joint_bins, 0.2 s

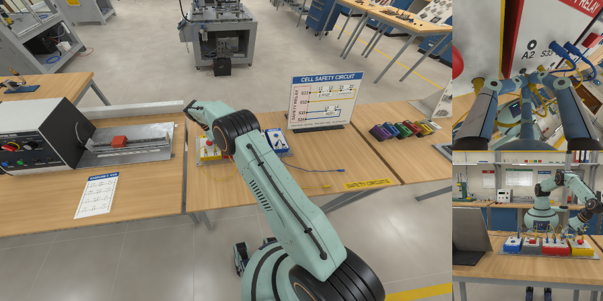R joints -23 62 52 -26 91 140, 524 124 77, -30 -56 -77, -22 -75 63, 6, tips 0 -8 143, 12 3 144, -11 4 144. Torso joints 275. Base. Camera 45 200 716, 58 -8 -81, -14 -99 0

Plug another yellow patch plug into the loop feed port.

128 128 128 128 127 128 0 128 129 128 127 128 128 129 127 128 128 128 128 128
